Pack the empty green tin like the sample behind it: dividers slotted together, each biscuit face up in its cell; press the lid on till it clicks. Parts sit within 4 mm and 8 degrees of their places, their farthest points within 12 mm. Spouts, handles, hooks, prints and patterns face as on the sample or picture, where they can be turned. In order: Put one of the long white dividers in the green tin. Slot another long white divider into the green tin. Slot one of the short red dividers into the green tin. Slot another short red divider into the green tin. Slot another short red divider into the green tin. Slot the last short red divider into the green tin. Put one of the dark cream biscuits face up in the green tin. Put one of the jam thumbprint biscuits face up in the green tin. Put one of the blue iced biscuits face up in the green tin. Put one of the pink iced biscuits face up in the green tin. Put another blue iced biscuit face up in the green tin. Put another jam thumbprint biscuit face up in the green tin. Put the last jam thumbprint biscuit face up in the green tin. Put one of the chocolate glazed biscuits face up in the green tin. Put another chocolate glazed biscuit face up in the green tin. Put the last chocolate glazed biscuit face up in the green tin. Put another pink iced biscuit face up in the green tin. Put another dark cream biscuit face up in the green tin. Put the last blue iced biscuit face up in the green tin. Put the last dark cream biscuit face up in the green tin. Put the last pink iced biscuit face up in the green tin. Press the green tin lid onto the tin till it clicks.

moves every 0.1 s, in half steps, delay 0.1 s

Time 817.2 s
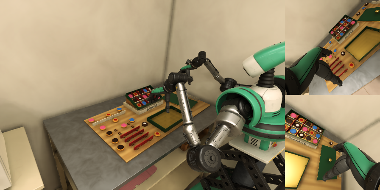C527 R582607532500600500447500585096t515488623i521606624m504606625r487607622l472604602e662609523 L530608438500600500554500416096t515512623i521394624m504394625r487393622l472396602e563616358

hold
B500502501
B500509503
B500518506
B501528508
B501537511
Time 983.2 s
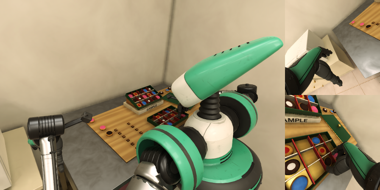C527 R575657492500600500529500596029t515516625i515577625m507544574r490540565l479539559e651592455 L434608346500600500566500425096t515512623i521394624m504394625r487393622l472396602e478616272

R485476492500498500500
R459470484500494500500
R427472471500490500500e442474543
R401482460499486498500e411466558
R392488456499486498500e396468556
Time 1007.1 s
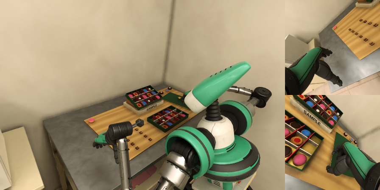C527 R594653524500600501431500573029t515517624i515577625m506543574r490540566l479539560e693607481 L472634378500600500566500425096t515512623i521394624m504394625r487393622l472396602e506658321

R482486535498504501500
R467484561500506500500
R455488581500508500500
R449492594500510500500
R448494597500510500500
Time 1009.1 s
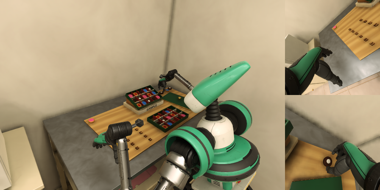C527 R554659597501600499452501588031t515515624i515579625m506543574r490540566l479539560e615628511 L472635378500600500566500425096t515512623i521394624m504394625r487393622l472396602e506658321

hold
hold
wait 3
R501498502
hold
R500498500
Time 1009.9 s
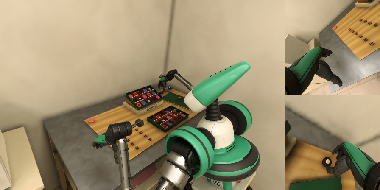C527 R554658598500600500452500588031t515515624i515579625m506543574r490540566l479539560e615628511 L472635378500600500566500425096t515512623i521394624m504394625r487393622l472396602e506658321

hold
hold
R502512495
R501526490
R502534492
R501530497
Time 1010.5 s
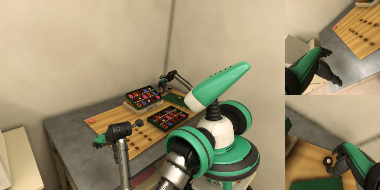C527 R554661597500600500452500588031t515515624i515579625m506543574r490540566l479539560e618632511 L472635378500600500566500425096t515512623i521394624m504394625r487393622l472396602e506658321

R500518500
hold
hold
Rt501503500i500498500
Rt500509500i500492500
Rt500505500i500494500
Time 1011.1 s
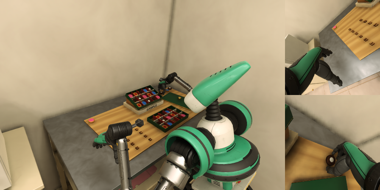C527 R554665597500600500452500588030t515516624i515578625m506543574r490540566l479539560e618633511 L472635378500600500566500425096t515512623i521394624m504394625r487393622l472396602e506658321

Rt500505500m500500499r500500499l500500499
Rt501508499i501493499m500500497r500500497l501500497
hold
Rt501509498i501493499m500500497r500500497l501500497
Ri500493499m500500497r500500497l501500498
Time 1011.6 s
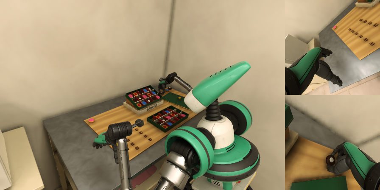C527 R554665597500600500452500588022t515521624i516572625m506543571r490540564l479539557e618633511 L472635378500600500566500425096t515512623i521394624m504394625r487393622l472396602e506658321

Rm500500497r500500497l500500498
Rt500508499m500500497r500500497l500500498
Rm500500497r500500497l500500498
hold
R502490499m500500497r500501498l500501498
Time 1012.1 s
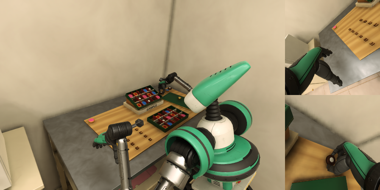C527 R554665597500600500452500588022t515522624i515572625m506544566r491540559l479539554e618633511 L472635378500600500566500425096t515512623i521394624m504394625r487393622l472396602e506658321

R502472499
R501450493501502502500
R501438481501506502500i501492499m500501498r499501498l500501499
R505436454500512500500e536496508
R509448420500518500500
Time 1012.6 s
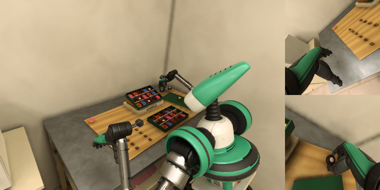C527 R554655594499600500455500589022t515522624i515573625m506544563r490541557l478541552e621631512 L472635378500600500566500425096t515512623i521394624m504394625r487393622l472396602e506658321

R511464394497520499500m500501500r500502499l500501499
R512476384497522499500
R512482380497522499500
R512490380497524499500
R512494380497524499500e528512496
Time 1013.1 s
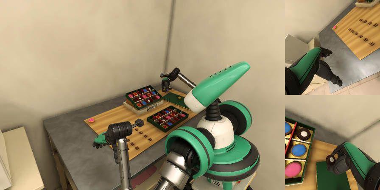C527 R557647568499600501472499596022t515522624i515573625m506545563r490543556l478542551e635637512 L472635378500600500566500425096t515512623i521394624m504394625r487393622l472396602e506658321

R512498380497522499500
R511500378497522499500
R511502378497522499500e504496500
R508502377497522499500e511458508
R509502379497522499500e518412513
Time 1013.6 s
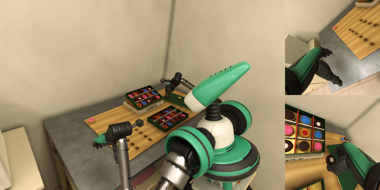C527 R560647538499600501491499600022t515522624i515573625m506545563r490543556l478542551e639636512 L472635378500600500566500425096t515512623i521394624m504394625r487393622l472396602e506658321

R511506378497524499500e515388510
R515510380497524499500e501382502
R515512380496524497500e484388495
R515514380496524497500e465398490
R513516381497524499500e449416487
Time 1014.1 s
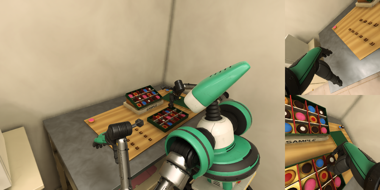C527 R562649508499600501511499599022t515522624i515573625m506545563r490543556l478542551e637609512 L472635378500600500566500425096t515512623i521394624m504394625r487393622l472396602e506658321

R511522382497524499500e437430484
R509524399497520499500e438444482 Le505498497
R507524425497514499500e452456483
R506520456497510499500e468476488
R501508481e485486492
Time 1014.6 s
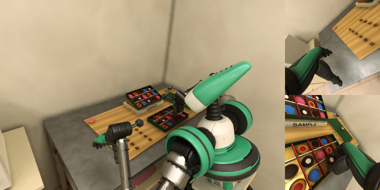C527 R565654485499600501526499596022t515522624i515573625m506545563r490543556l478542551e626597509 L472635378500600500566500425096t515512623i521394624m504394625r487393622l472396602e507658321

hold
hold
R500500500
hold
hold
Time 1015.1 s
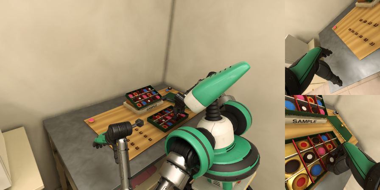C527 R565655482499600500528500596022t515522624i515573625m506545563r490543556l478542551e624596508 L472635378500600500566500425096t515512623i521394624m504394625r487393622l472396602e506658321

hold
R501506502e501494497
R501510502t500506499i501494499e501492497
R501508502t500502500i500498500e501494497
Rt500499500i500501500
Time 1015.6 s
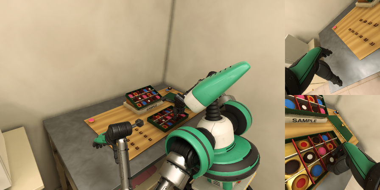C527 R565656483499600500528500596023t515521624i515573625m506545563r490543556l478542551e624594508 L472635378500600500566500425096t515512623i521394624m504394625r487393622l472396602e506658321

Rt500499500i500501500
Rt500498500i500502500
Rt500498500i500502500
Rt500497500i500503500
Ri500502500m500499504r500498504l500498503
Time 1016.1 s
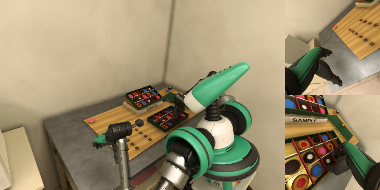C527 R565657483499600500528500596027t515518624i515576625m506545563r490543556l478542551e624594508 L472635378500600500566500425096t515512623i521394624m504394625r487393622l472396602e506658321

Rm500498507l500499503
R500500500m500498507r500498507l501498506
Rm500500506l501499503
Rm500500505l500500503
Rr500500502l500500502
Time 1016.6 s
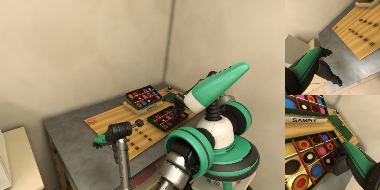C527 R565657483499600500528500596028t515517624i515577625m506543572r490541563l478540556e624595508 L472635378500600500566500425096t515512623i521394624m504394625r487393622l472396602e506658321

Rr500500502
Rr500500502
Rl500500501
R501492506t500498500i500502500e508492498
R502478520500498500500r500500501e523476492
R505470547502498504500i500501500e551464488
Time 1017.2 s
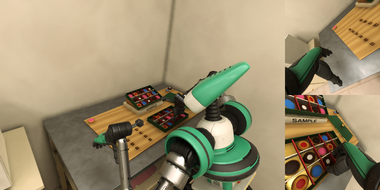C527 R565656484499600500528500596030t515516624i515578625m506543574r490541566l478540559e624594508 L472635378500600500566500425096t515512623i521394624m504394625r487393622l472396602e506658321

R506472581502496508500l501499501e578476492
R509480609503494510500e591504500
R509488621503492510500e587526505
R510492622503492510500
R509494621503492510500
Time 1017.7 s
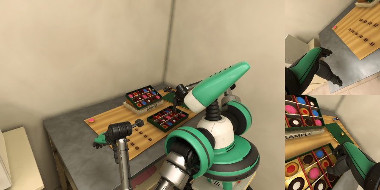C527 R566650510492600501523501597031t515515624i515579625m506543574r490540566l479539560e646594507 L472635378500600500566500425096t515512623i521394624m504394625r487393622l472396602e506658321

R509496621503494510500
R510498622504494511500
R510500622504494511500
R510500622504492511500
R510502622503492510500
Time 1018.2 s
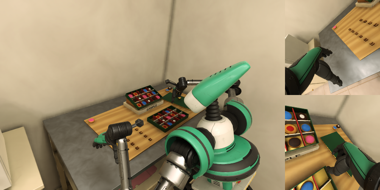C527 R568650540483599502517501599031t515515624i515579625m506543574r490540566l479539560e658603507 L472635378500600500566500425096t515512623i521394624m504394625r487393622l472396602e506658321

R510502622503494510500
R508504623504494511500
R507504621502494512500e495506503
R509506621502492512500
R507506621504492511500
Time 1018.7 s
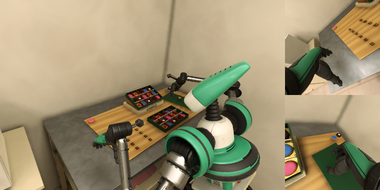C527 R570651570475597502511501599031t515515624i515579625m506543574r490540566l479539560e658606508 L472635378500600500566500425096t515512623i521394624m504394625r487393622l472396602e506658321

R507510621503494510500
R507512621501494511500
R507514621502494512500
R508518619502494512500
R505522602503494510500
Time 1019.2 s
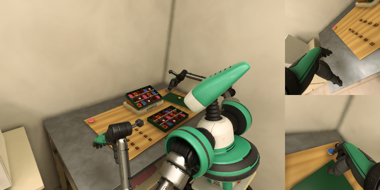C527 R573654601466594500504501600031t515515624i515579625m506543574r490540566l479539560e645610512 L472635378500600500566500425096t515512623i521394624m504394625r487393622l472396602e506658321

R502526574502496508500
R499522544
R499512519
hold
hold
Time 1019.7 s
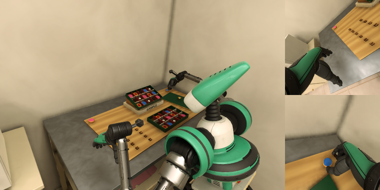C527 R573658612463593501503500600031t515515624i515579625m506543574r490540566l479539560e634615513 L472635378500600500566500425096t515512623i521394624m504394625r487393622l472396602e506658321

hold
hold
hold
R498508496501500502500
R496516493
R496524493
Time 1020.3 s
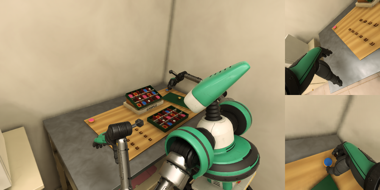C527 R572660611462593501503500600031t515515624i515579625m506543574r490540566l479539560e636615513 L472635378500600500566500425096t515512623i521394624m504394625r487393622l472396602e506658321

R494524497e498502501
R492522498
R490516499
R496512500
hold
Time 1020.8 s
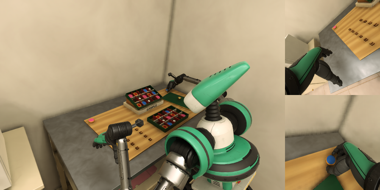C527 R571665610462593501503500600031t515515624i515579625m506543574r490540566l479539560e635616514 L472635378500600500566500425096t515512623i521394624m504394625r487393622l472396602e506658321

R500504500
Rt500503500i500497500
Rt500508500i500491500
Rt500502500i500498500
Rt501508499i501495499m500500499r500500498l500500499
Rt501511499i501492499m500500497r500500497l501500497
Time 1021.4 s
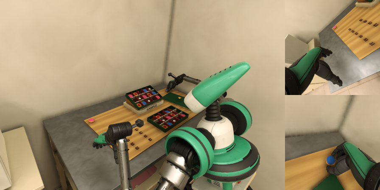C527 R571665610462593501502500600027t515517624i515573625m506543574r490540566l479539559e635616514 L472635378500600500566500425096t515512623i521394624m504394625r487393622l472396602e506658321

Ri501492499r500500497
Rt500510499m500500497r500500497l501500497
Rt500511499i500494499m500500497r500500497l500500497
Rm500500497r500500497
Rt500511498i500493499m500500497r500500497l500500498
